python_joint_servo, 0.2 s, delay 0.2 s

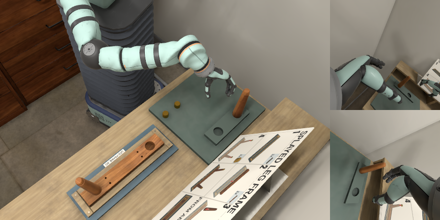R joints 59 50 -35 76 81 -74 1, 648 -277 220, 24 -23 -94, 75 67 2, 51, tips 13 7 105, 18 71 106, 3 71 105. L joints 117 57 -104 137 51 -80 -140, 458 23 353, 48 -79 -39, -80 -57 18, 81, tips 13 10 103, 18 -89 104, 3 -89 105. Torso joints 303. Camera 769 -854 1012, -25 46 -85, 86 51 2
right.servo_j([1.028, 0.876, -0.606, 1.335, 1.420, -1.289, 0.017])
right.gripper.move(0.051)
right.move_thumb(0.013, 0.007, 0.105)
right.move_index(0.018, 0.071, 0.106)
right.move_middle(0.003, 0.071, 0.105)
left.servo_j([2.035, 0.993, -1.816, 2.394, 0.890, -1.403, -2.441])
left.gripper.move(0.081)
left.move_thumb(0.013, 0.010, 0.103)
left.move_index(0.018, -0.089, 0.104)
left.move_middle(0.003, -0.089, 0.105)
torso.move(0.303)

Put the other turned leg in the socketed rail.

right.servo_j([1.184, 0.647, -0.677, 1.094, 1.350, -1.249, -0.089])
right.move_thumb(0.013, 0.008, 0.105)
right.move_middle(0.003, 0.070, 0.105)
left.servo_j([2.035, 0.994, -1.815, 2.396, 0.889, -1.404, -2.440])
